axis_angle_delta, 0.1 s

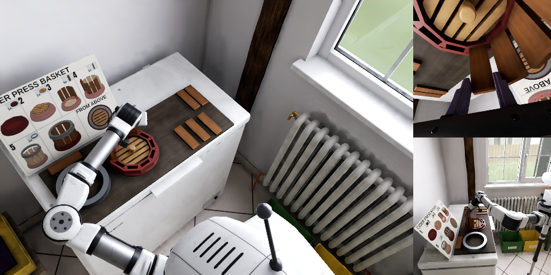R 841 -142 137, 49 -24 -84, 46 89 2, 37. Base. Camera 109 158 1167, 42 -40 -82, -57 -82 11

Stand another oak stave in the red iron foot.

position: 0.0 -0.1 0.0; rotation: -0.38 0.92 -0.08 0.1; gripper: 5.2
base: 0.0 0.0 0.0
